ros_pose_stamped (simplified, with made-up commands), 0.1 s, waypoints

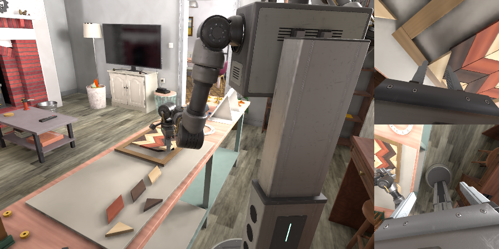R 316 -26 550, 0 0 -100, 0 -100 0, 110. L 353 410 60, 0 0 -100, 97 23 0, 43. Base. Camera -700 415 621, 92 -9 -38, -9 -100 4
right_pose: {position: {x: 0.3156, y: -0.0263, z: 0.5504}, orientation: {x: -1.000, y: 0.000, z: 0.000, w: 0.000}}
right_gripper: {position: 0.1100}
left_pose: {position: {x: 0.3532, y: 0.4096, z: 0.0599}, orientation: {x: -0.620, y: -0.785, z: 0.000, w: 0.002}}
left_gripper: {position: 0.0428}
base: {forward: 0.0000, left: 0.0000, turn_left: 0.000}

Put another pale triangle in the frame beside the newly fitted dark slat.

right_pose: {position: {x: 0.3153, y: -0.0256, z: 0.5505}, orientation: {x: -1.000, y: 0.000, z: 0.000, w: 0.000}}
left_pose: {position: {x: 0.3531, y: 0.4102, z: 0.0539}, orientation: {x: -0.626, y: -0.780, z: 0.000, w: 0.000}}
left_gripper: {position: 0.0379}
base: {forward: -0.0003, left: 0.0000, turn_left: 0.000}
